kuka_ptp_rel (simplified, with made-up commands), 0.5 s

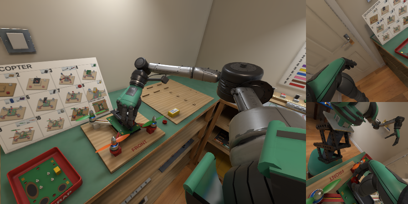R joints 121 67 -119 88 141 -89 -98, 438 -306 967, -5 8 -100, -38 92 9, 16, tips 15 31 124, 24 62 126, 6 61 125, -10 40 62, -21 39 56. L joints 52 75 -14 130 74 -94 42, 432 286 1086, 1 0 -100, -100 1 -1, 96, tips 15 12 123, 21 -106 124, 4 -106 125, -13 -107 122, -28 -104 102. Torso joints 230. Base. Head -46 26. Camera 128 -66 1303, 56 -64 -52, -71 -70 10

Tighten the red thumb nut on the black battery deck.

R: PTP_REL {A1 3.45, A2 17.48, A3 1.84, A4 17.64, A5 -12.53, A6 21.75, A7 34.85}
R: GRIP(0.6)
R: SET_ring({ring_x 0.1, ring_y 0.4, ring_z -3.0})
R: SET_little({little_x -0.9, little_y 1.1, little_z -3.6})
L: PTP_REL {A1 0.10, A2 -0.10, A3 -0.07, A4 -0.01, A5 -0.06, A6 -0.09, A7 0.01}
